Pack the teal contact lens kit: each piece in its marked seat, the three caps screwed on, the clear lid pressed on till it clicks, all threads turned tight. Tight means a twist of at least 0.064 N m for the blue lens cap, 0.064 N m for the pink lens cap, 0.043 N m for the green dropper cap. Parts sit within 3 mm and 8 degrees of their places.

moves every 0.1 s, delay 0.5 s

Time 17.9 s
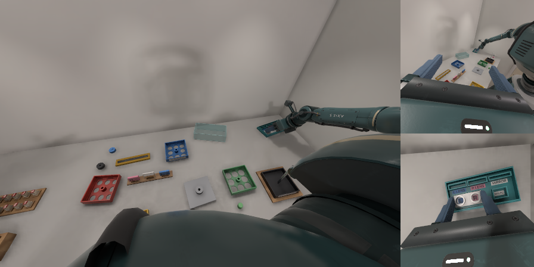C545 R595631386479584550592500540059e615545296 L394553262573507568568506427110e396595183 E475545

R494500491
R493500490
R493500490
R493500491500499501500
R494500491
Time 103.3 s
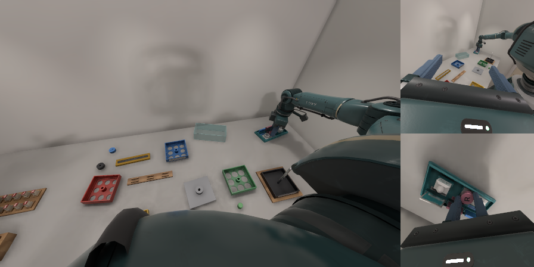C545 R594632378500600500464500407028e606553308 L394553262573507568568506427110e396595183 E475545

R500500499500484500500
R501498500500463500500
R501497500500449500500
R501498500500445500500
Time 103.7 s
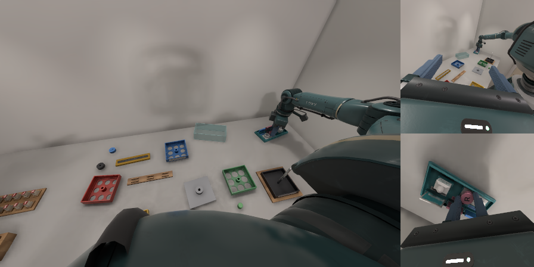C545 R594632378500600500464500407031e606553308 L394553262573507568568506427110e396595183 E475545

R500499500501444500500
R500500500501445500500
R500500500500460500500
R500500500500482500500
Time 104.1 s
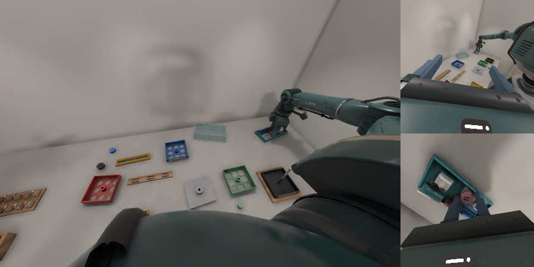C545 R594632378500600500488500401033e606553308 L394553262573507568568506427110e396595182 E475545

hold
hold
R500501500500500500489
R500502500500504500500
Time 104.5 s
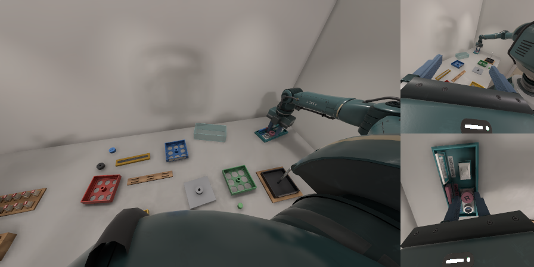C545 R594631378500600500555500416033e606553308 L394553262573507568568506427110e396595182 E475545

R500503500500522500500e499498502
R500504500499541500500
R500504500499550500492
R500504500500547500500
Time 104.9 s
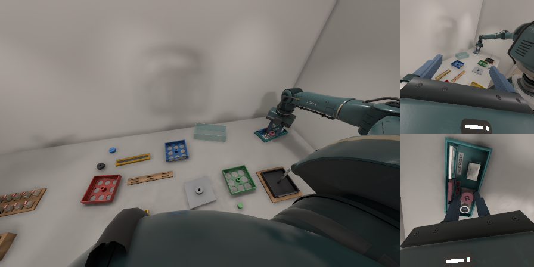C545 R594631378500600500574500433033e606553308 L394553262573507568568506427110e396595183 E475545

R500504500500530500500
hold
R500504500499503500500
hold
